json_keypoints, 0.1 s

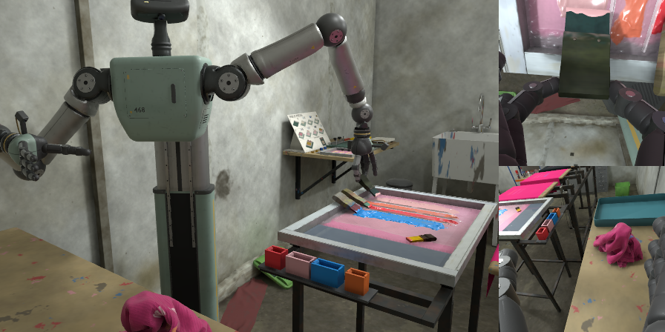R 492 -113 1159, 30 94 -17, 95 -32 -8, 126, tips 0 -75 145, 23 74 147, 0 74 147, -23 74 147. L -131 684 983, 0 3 -100, 86 -51 -2, 42, tips 0 33 144, 23 -78 145, 0 -27 146, -23 -78 145. Base. Camera 1366 466 1327, -97 -13 -20, -13 99 -2
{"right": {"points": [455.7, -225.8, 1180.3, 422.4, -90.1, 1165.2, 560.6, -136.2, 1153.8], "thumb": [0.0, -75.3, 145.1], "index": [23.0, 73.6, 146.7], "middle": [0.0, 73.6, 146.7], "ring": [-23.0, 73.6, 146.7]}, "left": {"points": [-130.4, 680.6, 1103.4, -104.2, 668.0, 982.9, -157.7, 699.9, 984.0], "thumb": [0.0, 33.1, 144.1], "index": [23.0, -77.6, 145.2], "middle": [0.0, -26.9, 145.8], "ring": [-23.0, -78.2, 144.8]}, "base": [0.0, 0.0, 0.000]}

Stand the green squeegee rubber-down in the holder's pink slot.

{"right": {"points": [455.5, -226.0, 1180.2, 422.3, -90.4, 1165.2, 560.5, -136.5, 1153.8]}, "left": {"points": [-130.4, 680.9, 1100.6, -110.5, 672.1, 980.2, -151.5, 696.5, 981.0], "thumb": [0.0, 6.9, 135.8], "middle": [0.0, 8.7, 130.3], "ring": [-23.0, -77.9, 144.9]}}
